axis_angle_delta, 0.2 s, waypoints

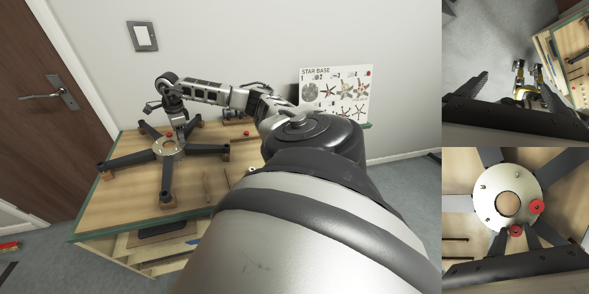R 457 -398 83, 0 0 -100, 83 -56 0, 35. L 295 235 485, 0 0 -100, 0 -100 0, 110. Base. Head -60 42. Camera 82 -72 451, 37 -64 -67, -87 -50 0

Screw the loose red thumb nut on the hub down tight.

right position: 0.0 0.0 0.0; rotation: 0.00 0.00 1.00 29.5
base: 0.0 0.0 0.0
head: 0.1 0.0
